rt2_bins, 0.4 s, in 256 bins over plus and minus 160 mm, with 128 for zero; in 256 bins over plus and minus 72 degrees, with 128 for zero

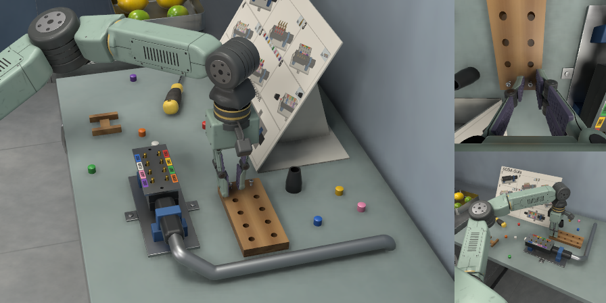R 787 -62 41, 0 0 -100, -100 -2 0, 20. Camera 521 -1103 905, 19 78 -60, 97 -24 0

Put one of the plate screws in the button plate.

0 128 127 128 128 128 128 241
